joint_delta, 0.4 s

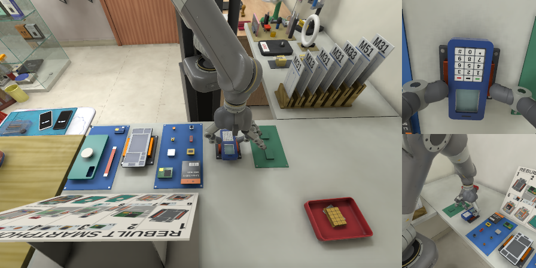R joints 77 30 77 126 -55 62 -65, 459 -82 49, 0 0 -100, 32 95 0, 51, tips 0 -38 161, 30 113 167, 0 36 163, -30 115 165. Torso joints 735. Base. Camera 777 -278 586, -57 17 -80, 33 94 -4

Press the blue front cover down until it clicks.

R495502496489499509492490t500504497i500512490m500494497r500510492 B500500500
